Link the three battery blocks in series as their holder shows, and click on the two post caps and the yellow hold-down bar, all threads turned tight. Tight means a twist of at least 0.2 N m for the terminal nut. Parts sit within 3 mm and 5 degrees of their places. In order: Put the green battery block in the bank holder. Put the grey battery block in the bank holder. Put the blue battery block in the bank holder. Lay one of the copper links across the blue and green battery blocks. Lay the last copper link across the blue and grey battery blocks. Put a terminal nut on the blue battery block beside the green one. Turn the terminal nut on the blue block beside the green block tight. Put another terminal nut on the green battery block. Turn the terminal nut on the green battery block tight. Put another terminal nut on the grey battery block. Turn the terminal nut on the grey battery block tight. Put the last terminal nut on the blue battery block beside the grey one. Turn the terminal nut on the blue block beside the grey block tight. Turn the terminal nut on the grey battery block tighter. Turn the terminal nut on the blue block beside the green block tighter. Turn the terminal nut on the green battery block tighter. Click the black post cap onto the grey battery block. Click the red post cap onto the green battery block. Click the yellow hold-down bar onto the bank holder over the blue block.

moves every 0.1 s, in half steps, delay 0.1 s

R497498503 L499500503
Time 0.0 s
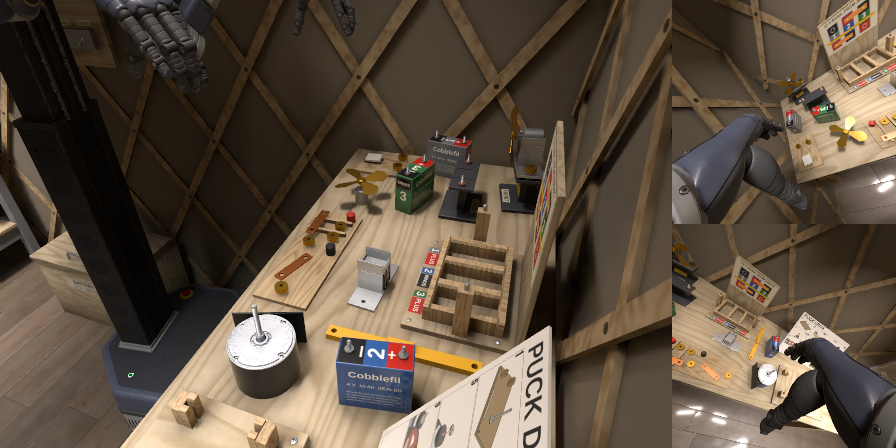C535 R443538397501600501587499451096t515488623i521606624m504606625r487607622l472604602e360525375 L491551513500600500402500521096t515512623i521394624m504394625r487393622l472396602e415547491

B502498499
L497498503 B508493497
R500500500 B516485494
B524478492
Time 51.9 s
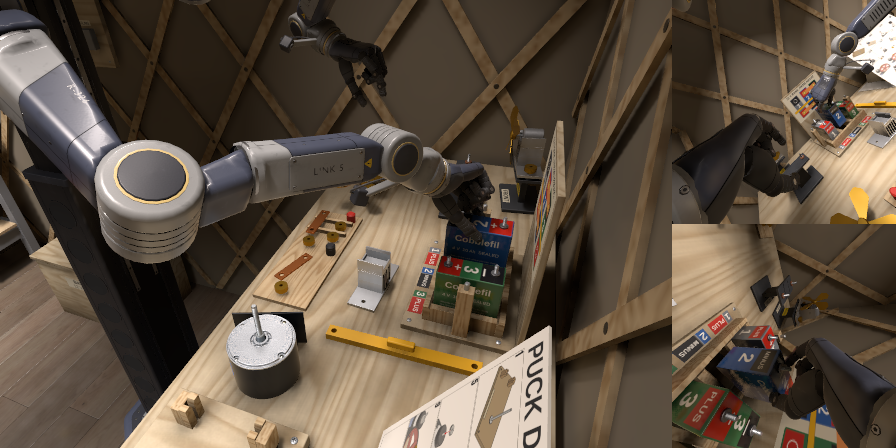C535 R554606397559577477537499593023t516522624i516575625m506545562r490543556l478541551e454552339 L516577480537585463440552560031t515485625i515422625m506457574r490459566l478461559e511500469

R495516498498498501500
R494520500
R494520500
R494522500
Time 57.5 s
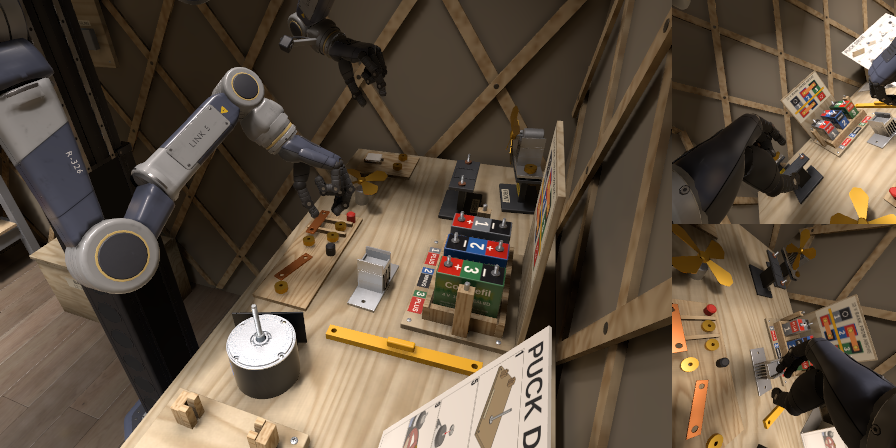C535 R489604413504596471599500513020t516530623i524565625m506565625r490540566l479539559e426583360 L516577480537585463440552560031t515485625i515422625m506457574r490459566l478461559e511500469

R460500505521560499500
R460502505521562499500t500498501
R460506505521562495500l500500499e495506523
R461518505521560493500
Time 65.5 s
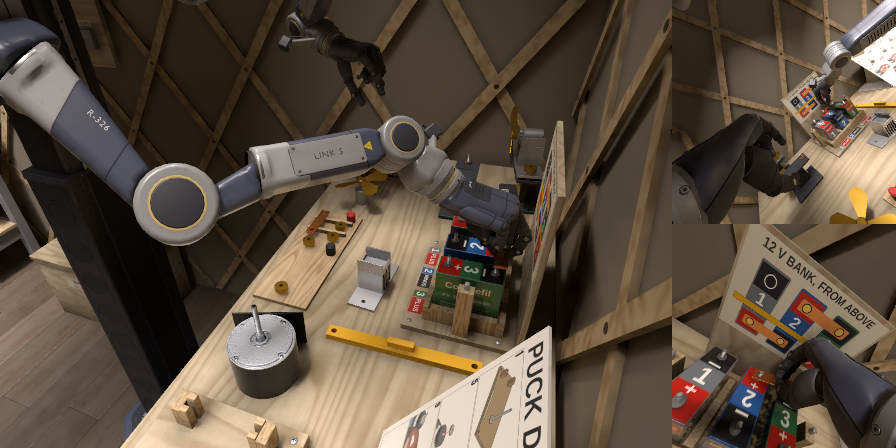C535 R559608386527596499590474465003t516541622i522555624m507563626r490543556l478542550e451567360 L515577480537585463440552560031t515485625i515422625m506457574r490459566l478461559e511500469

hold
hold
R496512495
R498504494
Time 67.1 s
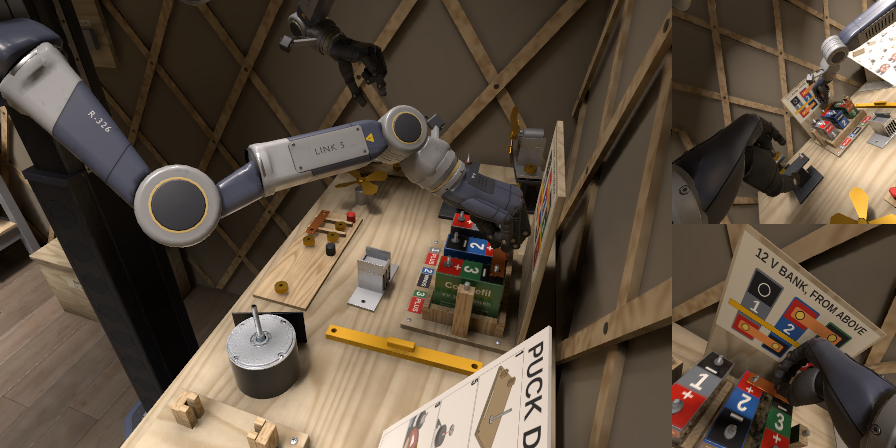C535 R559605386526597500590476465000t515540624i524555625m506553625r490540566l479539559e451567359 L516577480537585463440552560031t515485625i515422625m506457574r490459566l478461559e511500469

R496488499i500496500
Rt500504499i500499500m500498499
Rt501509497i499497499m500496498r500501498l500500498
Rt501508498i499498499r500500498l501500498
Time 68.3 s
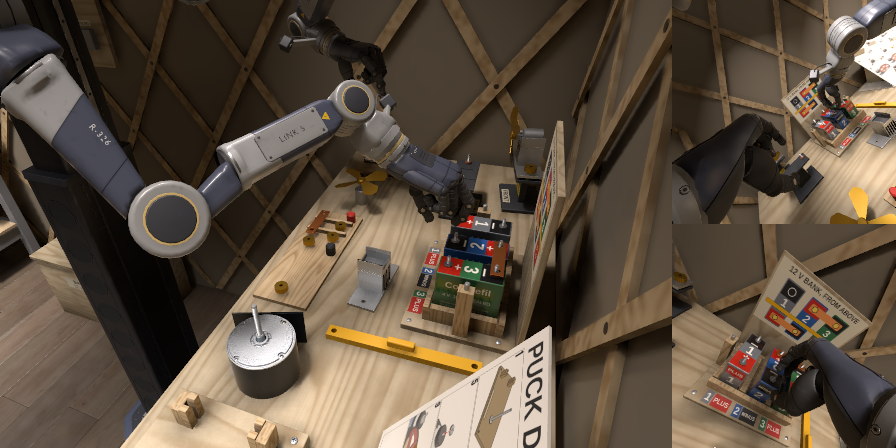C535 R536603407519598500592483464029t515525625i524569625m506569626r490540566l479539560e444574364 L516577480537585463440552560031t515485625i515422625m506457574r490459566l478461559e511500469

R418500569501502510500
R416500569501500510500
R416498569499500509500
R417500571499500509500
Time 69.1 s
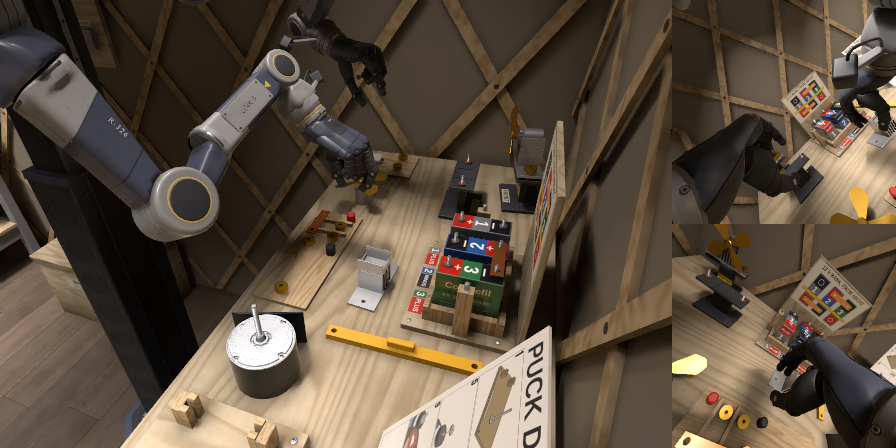C535 R499603438506600500592494462030t515524625i524569625m506569626r490540566l479539560e442577379 L516577480537585463440552560031t515485625i515422625m506457574r490459566l478461559e511500469

R423520565499500509500
R433546557501500508500
R452572538
R474588517501500504500
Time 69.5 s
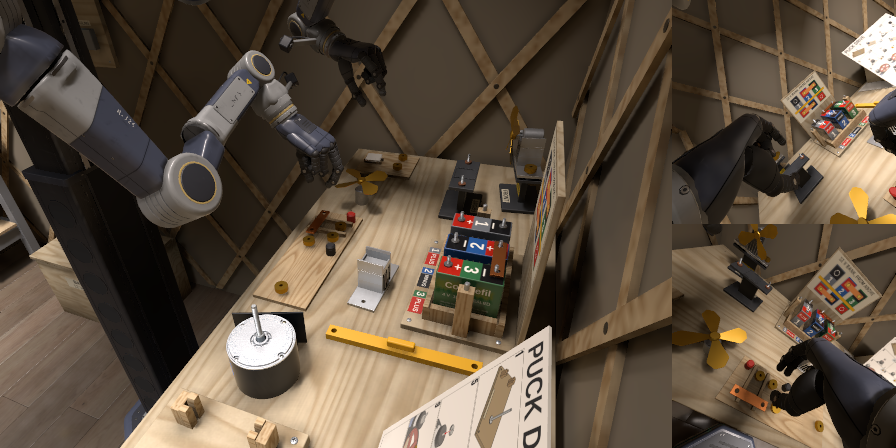C535 R485613451501600500593499462030t515524625i524569625m506569626r490540566l479539560e439578387 L516577480537585463440552560031t515485625i515422625m506457574r490459566l478461559e511500468

R491580503
R496558499e492504496
R497532499
hold
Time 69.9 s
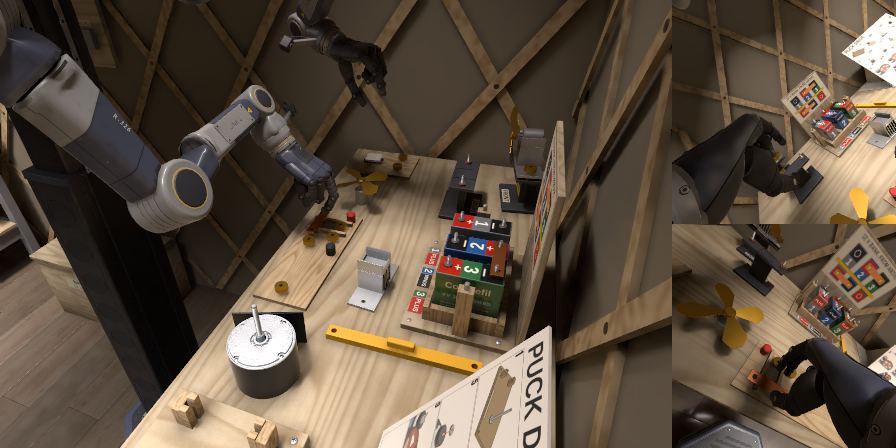C535 R484627451500600500593500462030t515524625i524569625m506569626r490540566l479539560e437579386 L516577480537585463440552560031t515485625i515422625m506457574r490459566l478461559e511500468

hold
hold
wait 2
R499500496
hold
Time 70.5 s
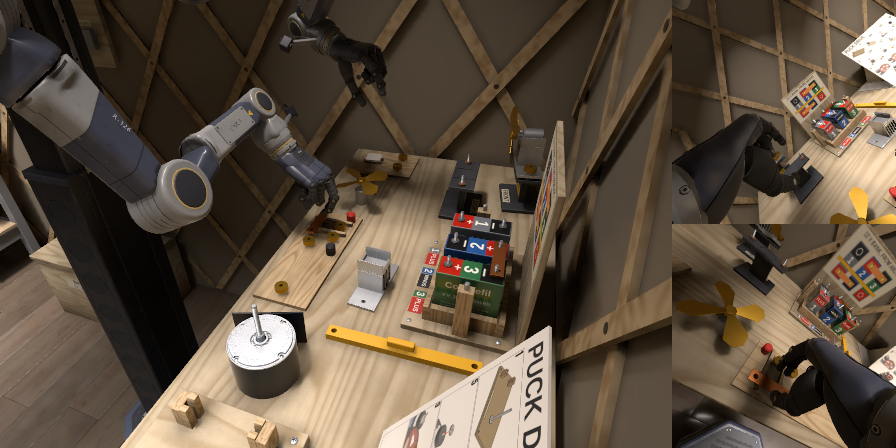C535 R484627451500600500593500462030t515524625i524569625m506569626r490540566l479539560e436579386 L516577480537585463440552560031t515485625i515422625m506457574r490459566l478461559e511500468

hold
R497512499
R498526501
R496532501502498499500
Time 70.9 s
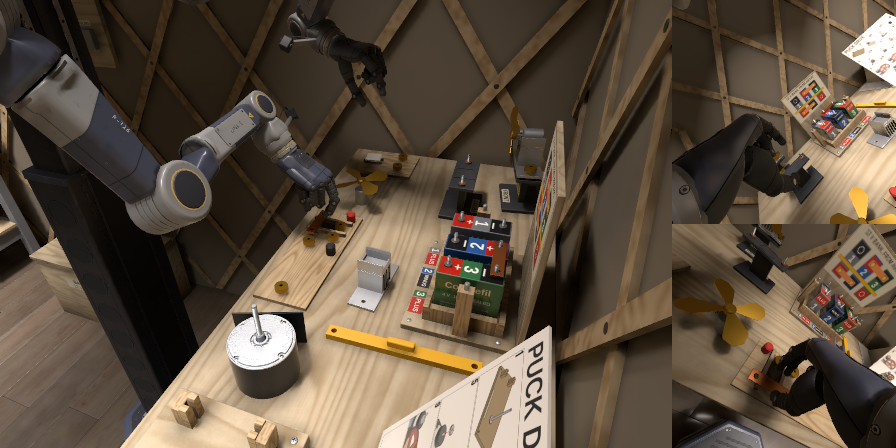C535 R484630451500600500593500462030t515524625i524569625m506569626r490540566l479539560e436579386 L516577480537585463440552560031t515485625i515422625m506457574r490459566l478461559e511500468

R497530499503498501500
R497522499
R497512499
R497506499
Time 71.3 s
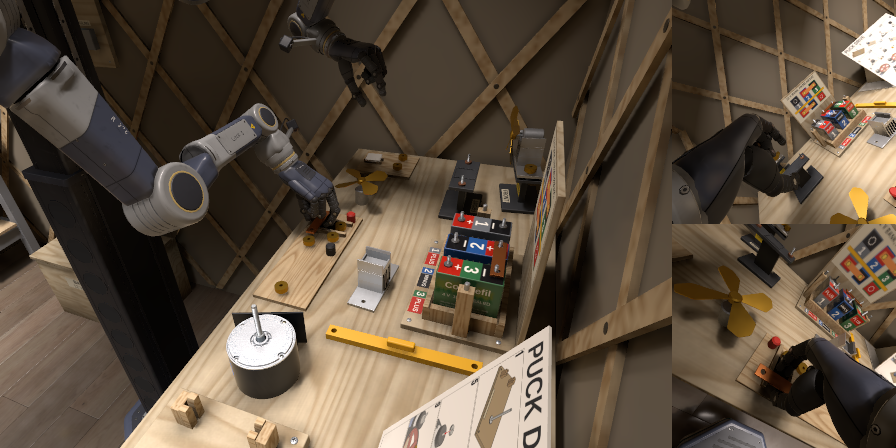C535 R484635451499600501593501463030t515524625i524569625m506569626r490540566l479539560e435580386 L516577480537585463440552560031t515485625i515422625m506457574r490459566l478461559e511500468

hold
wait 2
Rt500506500i500495500m500494500
hold
Rt500506500i500495500m500494500
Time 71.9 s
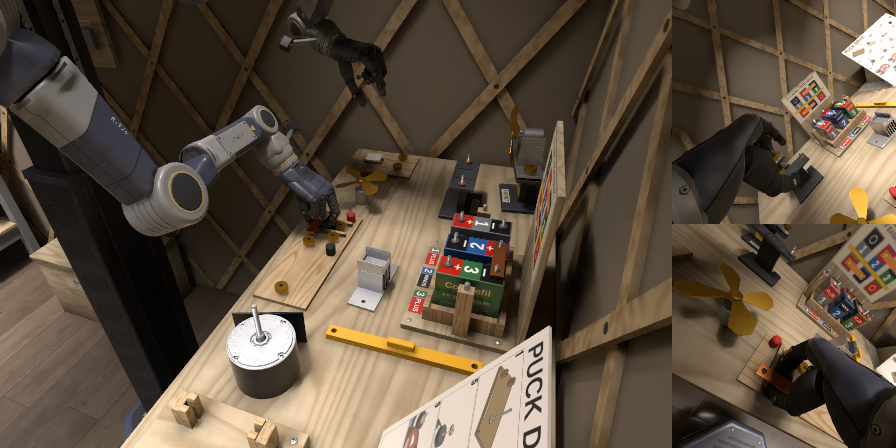C535 R484635451499600501593501463024t515527625i524566625m506566626r490540566l479539560e435580386 L516577480537585463440552560031t515485625i515422625m506457574r490459566l478461559e511500468

Rt500505500i500495500m500494500
Rt499502500i500495500m500494500
Ri500499500m500498499
Rt500508498i499499499m500498498r500500499l500500499
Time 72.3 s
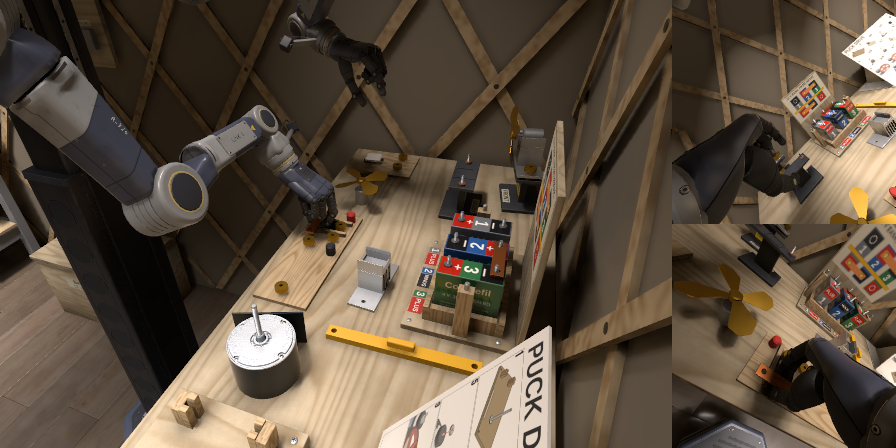C535 R484635451499600501593501463017t515529625i524562626m507561627r490540566l479539560e435580386 L516577480537585463440552560031t515485625i515422625m506457574r490459566l478461559e511500468

Rt501513496i499497498m499496497r500500497l500500497
Rt502515495i499495498m499494497l501500497
Rt501513496r500500497
Ri499493498m500493497r500500497l501501497
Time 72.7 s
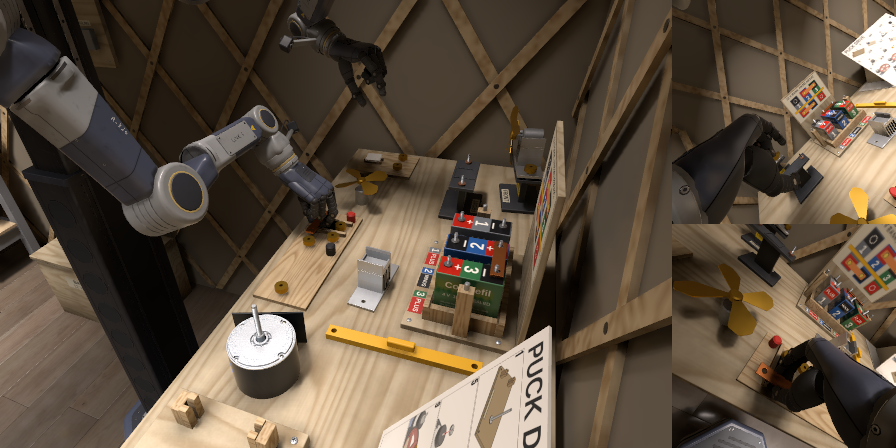C535 R484635451499600501593501463015t516532624i524563625m506562626r490540563l479539557e435580386 L516577480537585463440552560031t515485625i515422625m506457574r490459566l478461559e511500468

hold
Rr500500497l500500498
Rr500501497l500500498
hold
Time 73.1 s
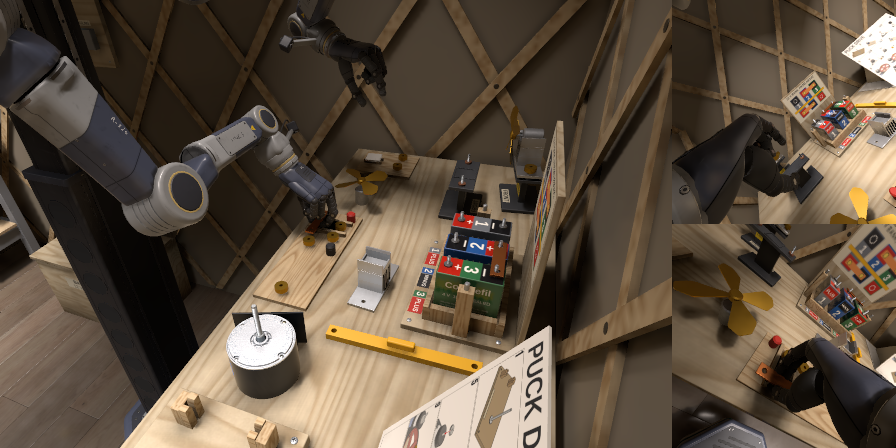C535 R484635451499600501593501463015t516532624i524562625m506562625r490540560l479540554e435580386 L516577480537585463440552560031t515485625i515422625m506457574r490459566l478461559e511500468

hold
Rr500501498l500501498
hold
hold
Rr499501499l500501499
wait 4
R501480497
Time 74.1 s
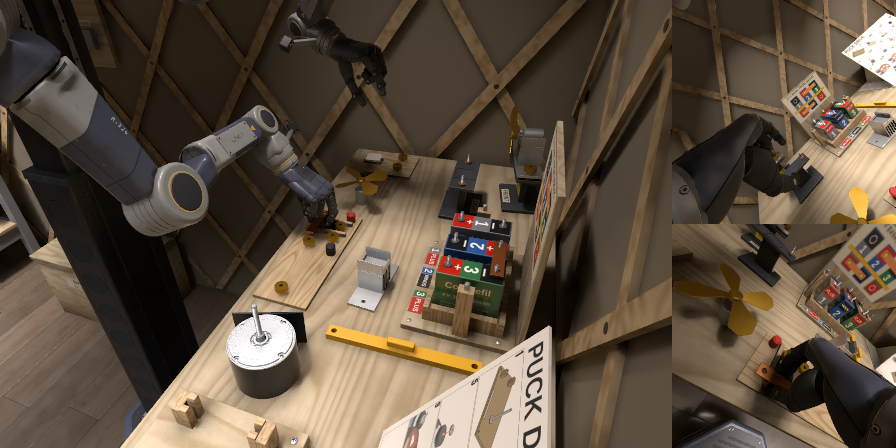C535 R484635451499600501593501463015t516532624i524562625m506562625r490542556l478542551e435580386 L516577480537585463440552560031t515485625i515422625m506457574r490459566l478461559e511500468

R508460493
R532454476
R558454459501498497500
R573458449
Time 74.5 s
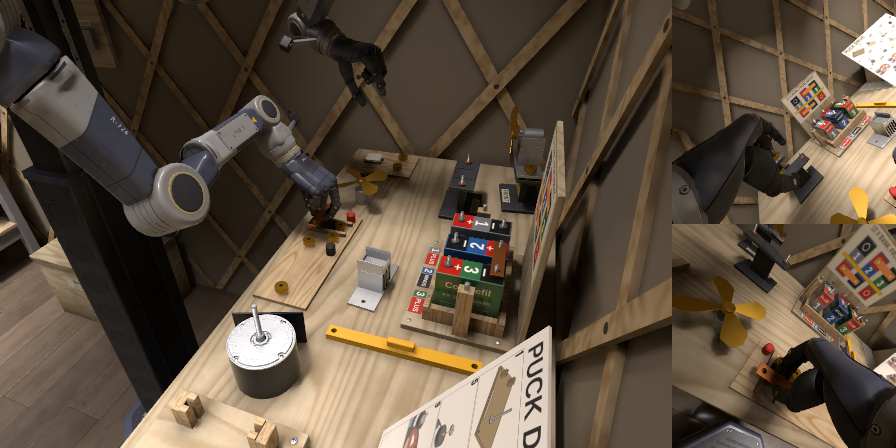C535 R490628448499600501593501463015t516532624i524562625m506562625r490542556l478542551e437580383 L516577480537585463440552560031t515485625i515422625m506457574r490459566l478461559e511500468

R578464445499498498500e526488472
R578466445499498498500e529484473
R578464445e526484476
R578464445501498497500e526482478
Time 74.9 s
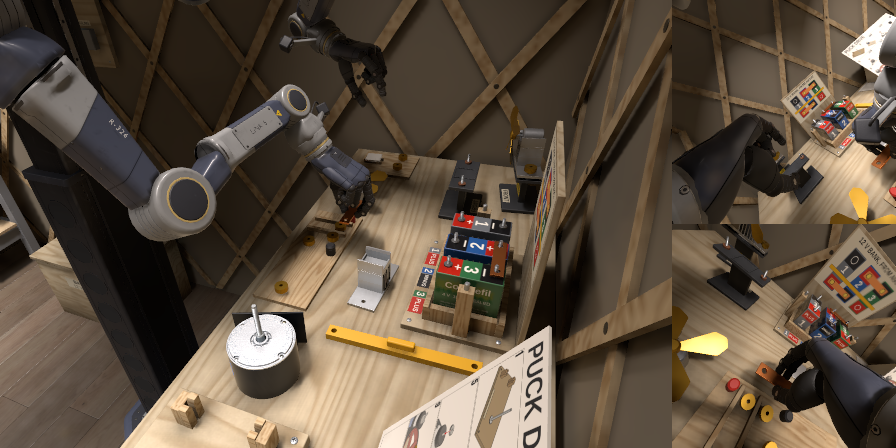C535 R507620436500600501594500465015t516532624i524562625m506562625r490542556l478542551e442577377 L516577480537585463440552560031t515485625i515422625m506457574r490459566l478461559e511500469

R580466445501498496500e529480479
R580464445e532476483
R578464445501498497500e533472484
R578464445e533470486
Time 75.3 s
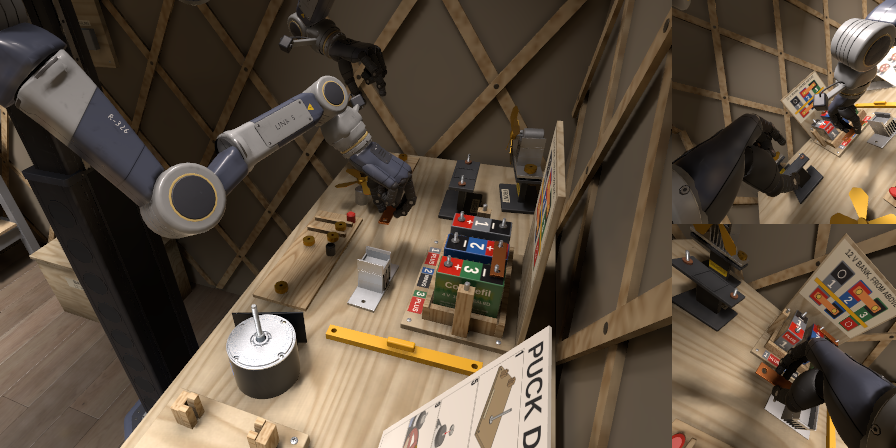C535 R526612424502600502594499466015t516532624i524562625m506562625r490542556l478542551e449572372 L516577480537585463440552560031t515485625i515422625m506457574r490459566l478461559e511500469

R578466445499498498500e536466488
R575466449499498496500
R570468451501498496500
R549484464
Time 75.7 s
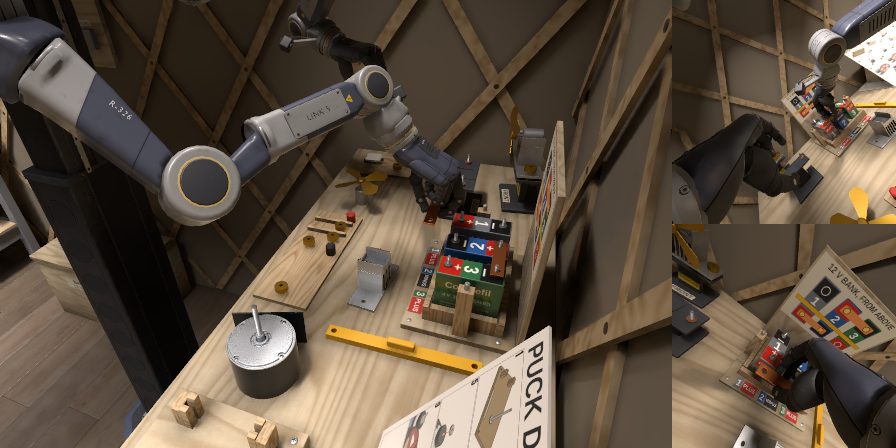C535 R543605412503600501595497467015t516532624i524562625m506562625r490542556l478542551e456564370 L516577480537585463440552560031t515485625i515422625m506457574r490459566l478461559e511500469

R527502480
R510506492
hold
hold
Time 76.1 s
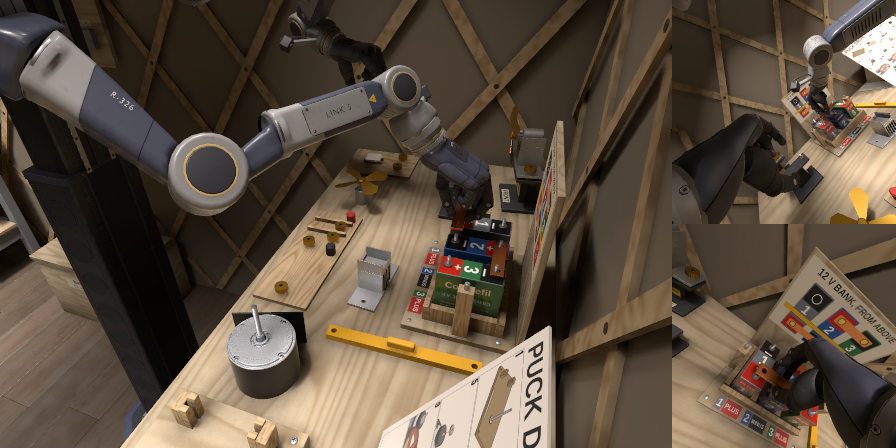C535 R550605408504600502595497468015t516532624i524562625m506562625r490542556l478542551e457563370 L516577480537585463440552560031t515485625i515422625m506457574r490459566l478461559e511500469

hold
hold
R497504499499502503500
R497510499
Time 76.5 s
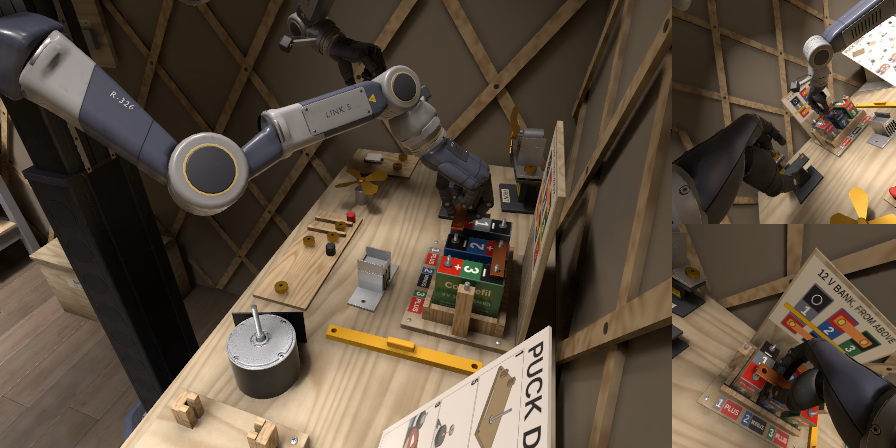C535 R549606408503600502594498467015t516532624i524562625m506562625r490542556l478542551e458562371 L516577480537585463440552560031t515485625i515422625m506457574r490459566l478461559e511500469

R496514499499502503500
R496516499
R497516499498500501500
R497518497
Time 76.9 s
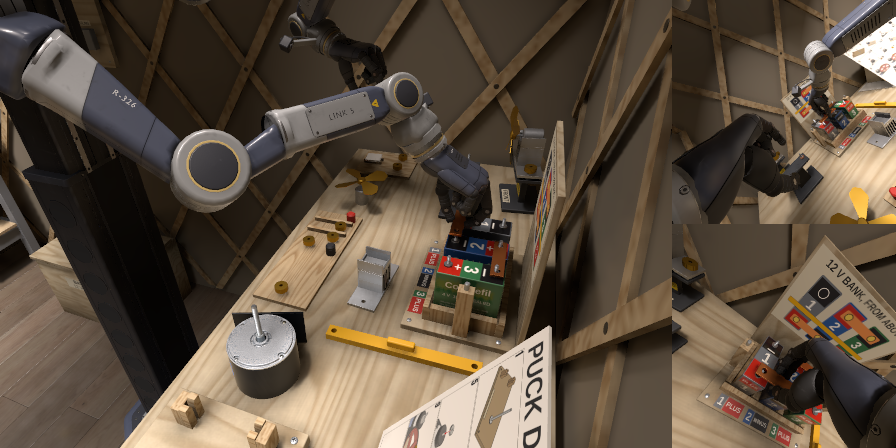C535 R549609408502600500594499466015t516532624i524562625m506562625r490542556l478542551e458562372 L516577480537585463440552560031t515485625i515422625m506457574r490459566l478461559e511500469

R497516499
R496512499
R496506499
hold
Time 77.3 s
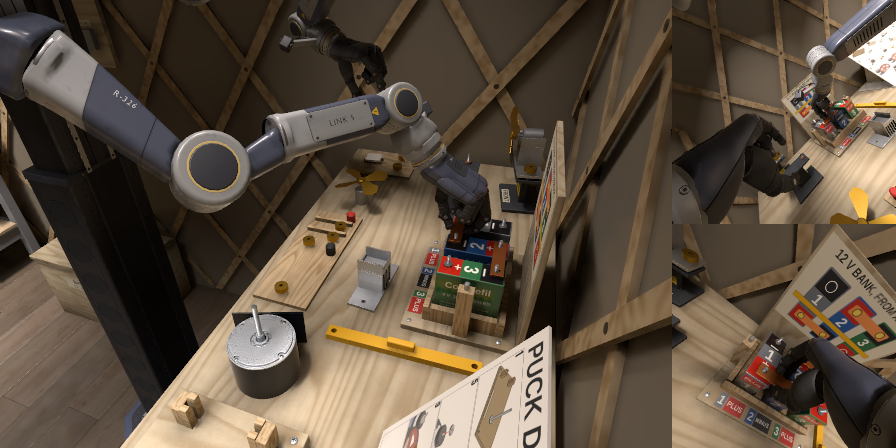C535 R549612408502600500594498467015t516532624i524562625m506562625r490542556l478542551e457563372 L516577480537585463440552560031t515485625i515422625m506457574r490459566l478461559e511500469

hold
R497502499t500506498i500497499m500497499
Rt501500500i500499500m500499500
Rt500499500i500502500m500502500
Rt500498500i500504500m500504500
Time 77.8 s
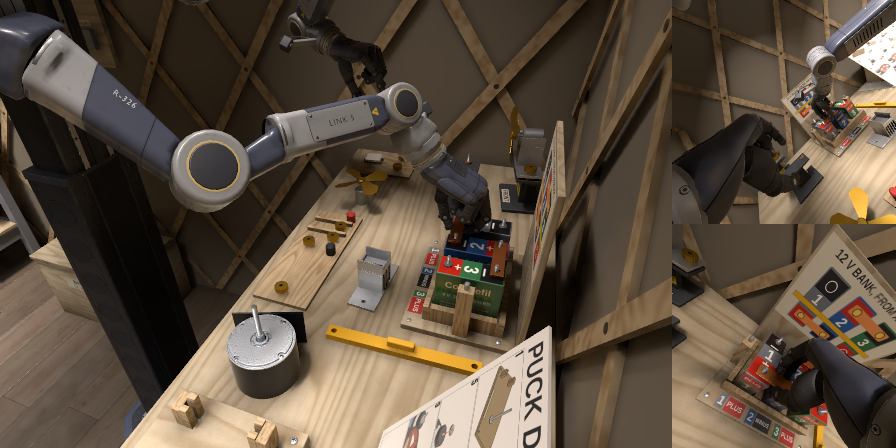C535 R549612408502600500594498466017t516530625i524562625m506561625r490542556l478542551e457563372 L516577480537585463440552560031t515485625i515422625m506457574r490459566l478461559e511500469

Rt500498499i500505500m500505500
Rt500497500i500505501
Rt500498500i500505501m500503501
Ri500505501m500501500
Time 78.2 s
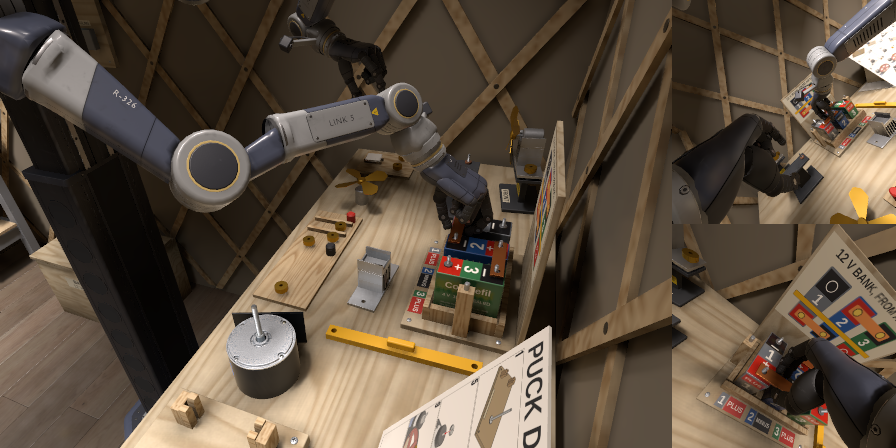C535 R549612408502600500594498467024t516527624i523565625m506567625r490542556l478542551e457563372 L516577480537585463440552560031t515485625i515422625m506457574r490459566l478461559e511500469

Ri500505501
hold
Ri501504501
hold
R497494497i501505500
R497482497
R497472499i500499500m500501500r500499502l500499501
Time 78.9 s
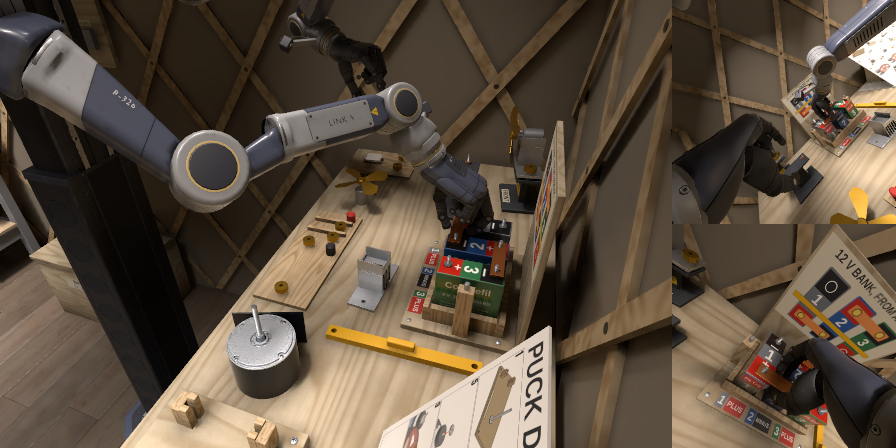C535 R549611408502600500594499466027t516526624i524571625m506567625r490542556l478542551e457563372 L516577480537585463440552560031t515485625i515422625m506457574r490459566l478461559e511500469

R498470501t500499500i500497500r500497503l501497503
R496476499r500499506l501498505
Rr500499504
Rr500500503l500500502
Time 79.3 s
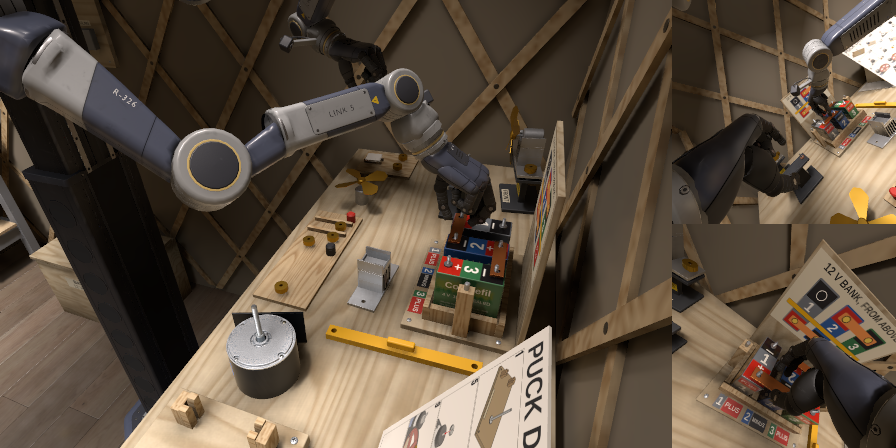C535 R549606408502600500594498467027t515526624i524568625m506568625r490540561l479539555e458562372 L516577480537585463440552560031t515485625i515422625m506457574r490459566l478461559e511500469

Rr500500502l500500503
Rr500500502
R497498499t500499501i500501501m500499500
Rt499491502i498511503m499492496
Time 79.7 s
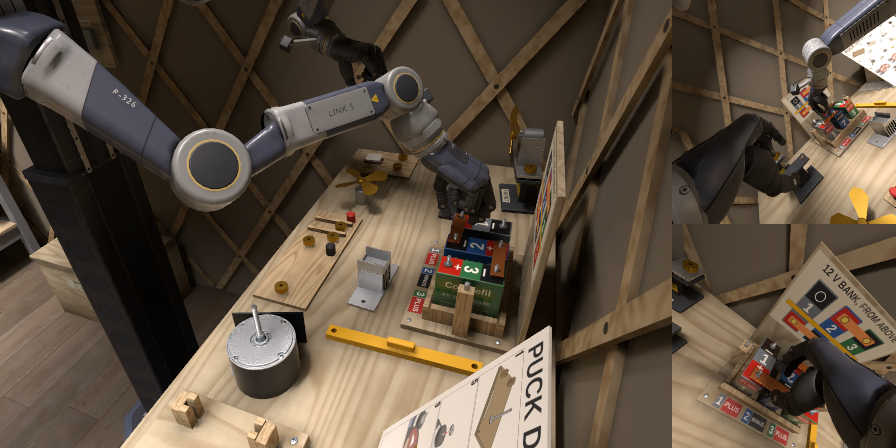C535 R549606408502600500594499466027t515526624i524568625m506568625r490540563l478539558e458562372 L516577480537585463440552560031t515485625i515422625m506457574r490459566l478461559e511500469

Rt499478502i496524502m499479478r500500501
Rt500469499i495531498m499478462r500500502l500500501
Rt500472497i494525496m502488461
Ri495514496m501496476
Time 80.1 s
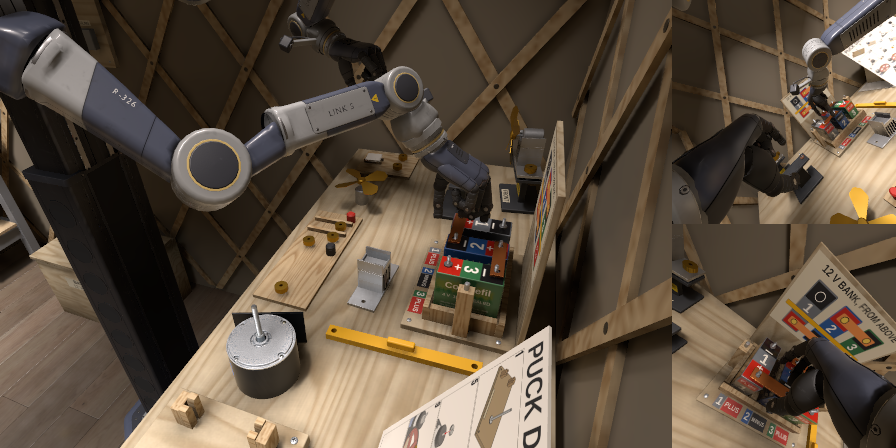C535 R549606408502600500594499466056t515499626i520597627m506545594r490540565l478539559e458562372 L516577480537585463440552560031t515485625i515422625m506457574r490459566l478461559e511500469

Rt500493498l501500501
Rm500499494
Rm500500496
R497488497500502500500t500508501i499492501
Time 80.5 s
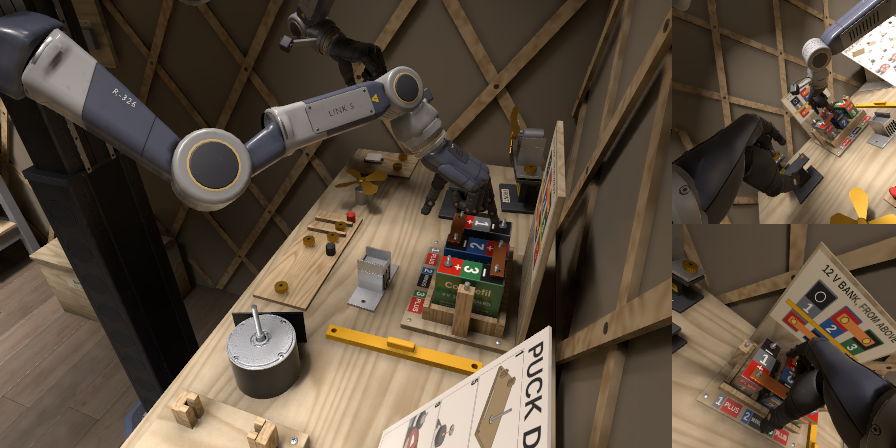C535 R549606408502600500594499466070t515488623i516604624m506543576r490540566l479539560e458562372 L516577480537585463440552560031t515485625i515422625m506457574r490459566l478461559e511500469

R494470494500504500500t500511501i499488501
R481460475498516501500t500513501i500489501
R460468446494536502500t500512500i500494499e498502482
R445480426491552505500t500511500i500492499
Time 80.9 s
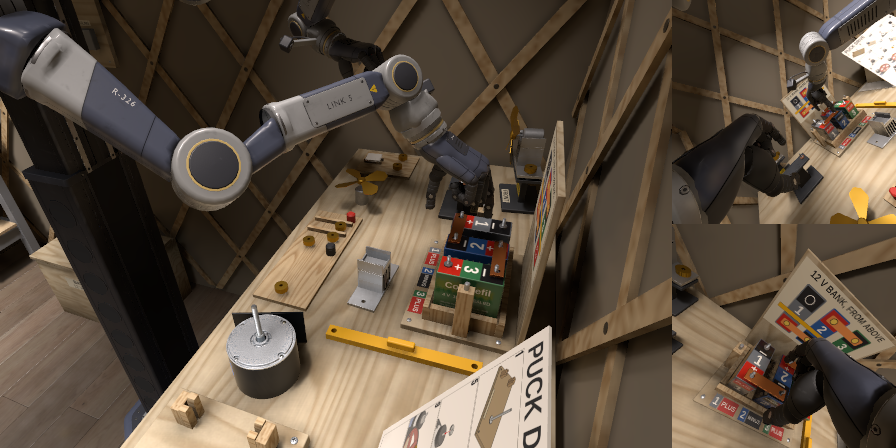C535 R547600404501600499591499457051t515501625i515591626m506543574r490540566l479539560e458562369 L516577480537585463440552560031t515485625i515422625m506457574r490459566l478461559e511500469

R437492416492558507500t500512500i500491500
R428498421493552509500t500512500i500489500
R417500431491540511500t500510500i500489500
R406500448491522511500t500499500i500499500
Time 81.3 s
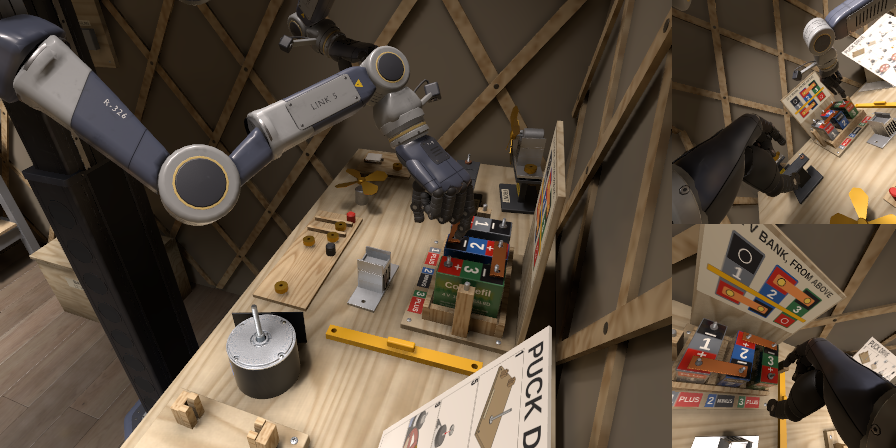C535 R532599387494600494567499426031t515516625i515580626m506543574r490540566l479539560e453567365 L516577480537585463440552560031t515485625i515422625m506457574r490459566l478461559e511500469

R397500466491502511500t501504499i501494499m500500499r500500499l500500499
R392502487491484510500t500502500i500496500m500501500r500500501l500499500e439542470
R389502504491468510500t500504500i500495500l500499500e431542471
R392500518491456510500t500501500i500499500r500500501l500500501e425540479
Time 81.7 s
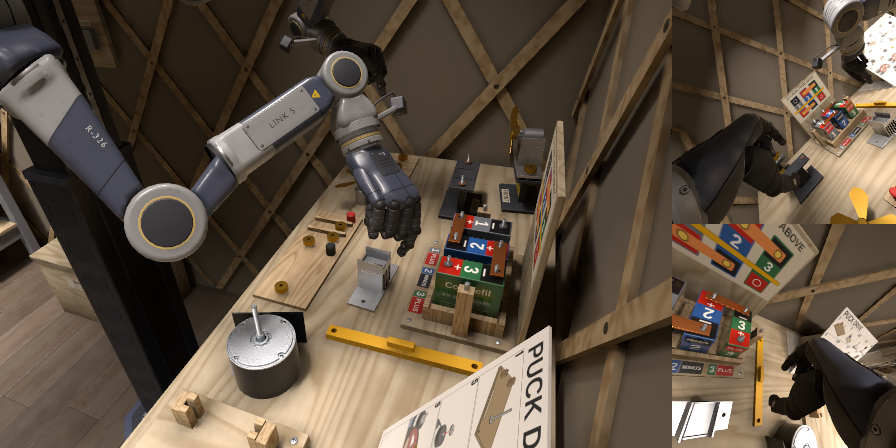C535 R510599382488598487569499428024t515519624i515573625m506544574r490540566l479539560e439577359 L516577480537585463440552560031t515485625i515422625m506457574r490459566l478461559e511500469

R397502531492446507500t500507499i500493499m500500499r500500498l500501499e421538487
R404502541492440507500t500501500i500497500m500499500r500500499l500501500
R410502546491438505500t500505499i500494499m500500499r500500499l500500499
R426502538495446504500t500498500i500503500m500500501r500500501l501500500
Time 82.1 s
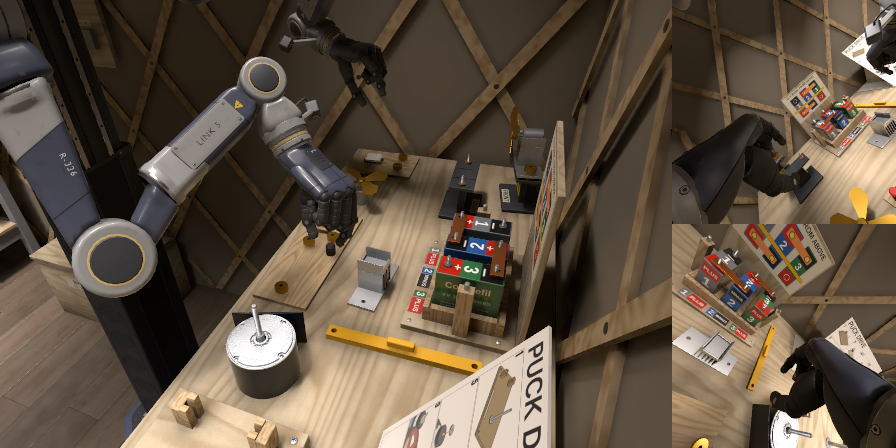C535 R488599389491597476593499463018t515523624i515569625m506543574r490540565l478539559e420585357 L516577480537585463440552560031t515485625i515422625m506457574r490459566l478461559e511500469

R448506526496462501500
R462508517496474501500
R465508516498476501500e440510516
R468506517498476501500e466500488
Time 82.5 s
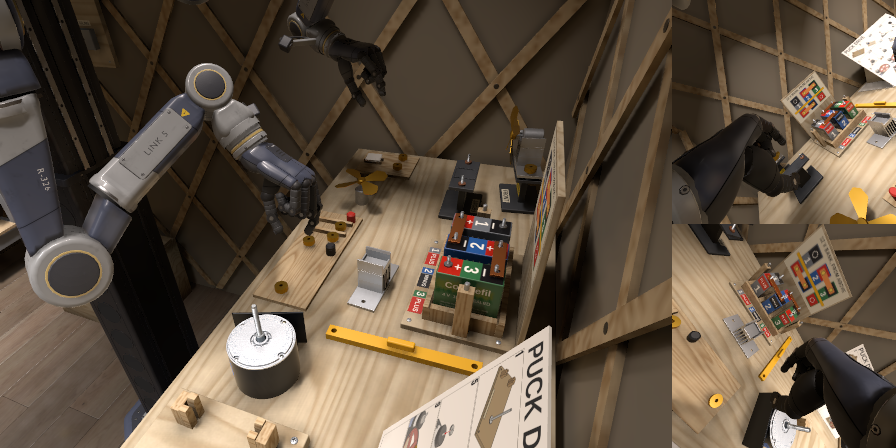C535 R477600395498596471600500490021t515522624i516572625m506544574r490540566l479539559e404588361 L516577480537585463440552560031t515485625i515422625m506457574r490459566l478461559e511500469

R469516519497476499500e508484438
R462550519498474501500e532466396
R461580516499474503500e529458399
R474596509499484503500e515468433
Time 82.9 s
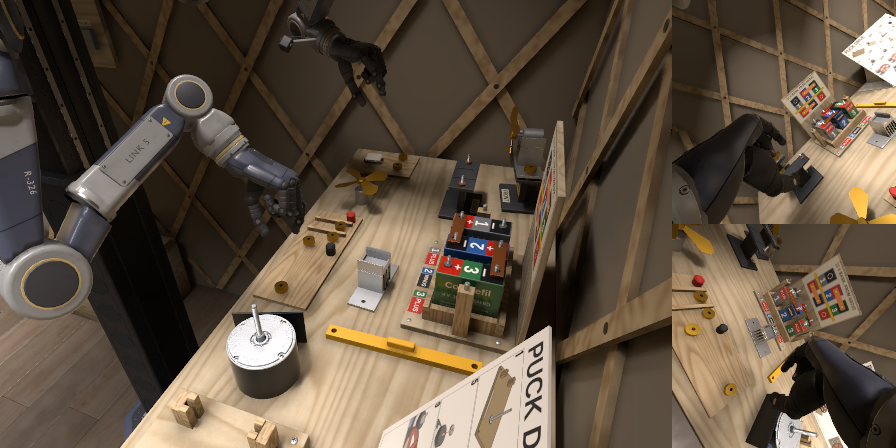C535 R471608399504595470600499510021t515522624i516572625m506544574r490540566l479539559e408582344 L516577480537585463440552560031t515485625i515422625m506457574r490459566l478461559e511500469

R487596505e505482466
R494574502e501492485
R498546501
R498520501
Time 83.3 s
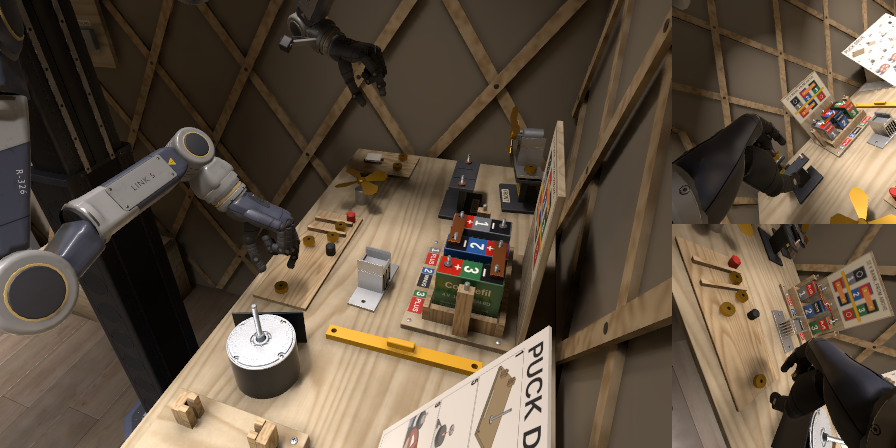C535 R468626400504595469599500514021t515522624i516572625m506544574r490540566l479539559e409580339 L516577480537585463440552560031t515485625i515422625m506457574r490459566l478461559e511500469

R497504499
hold
hold
R498510501
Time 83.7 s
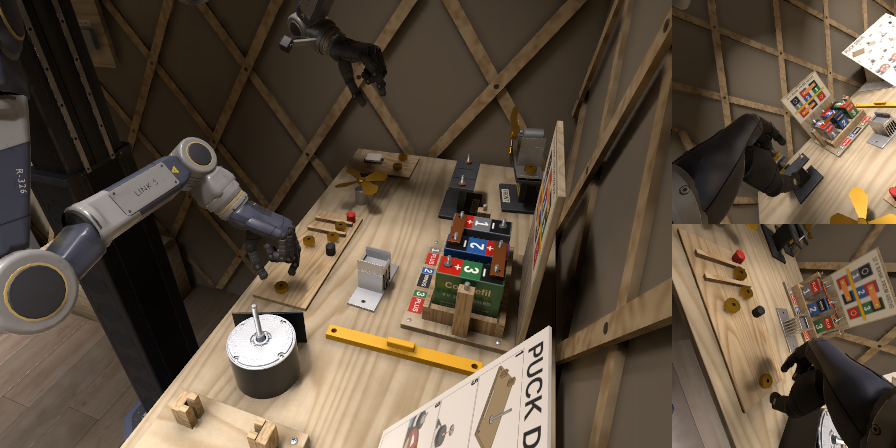C535 R469628400504595470599500514021t515522624i516572625m506544574r490540566l479539559e409580339 L516577480537585463440552560031t515485625i515422625m506457574r490459566l478461559e511500469

R500520500
R500526500
R498528501
R498526501
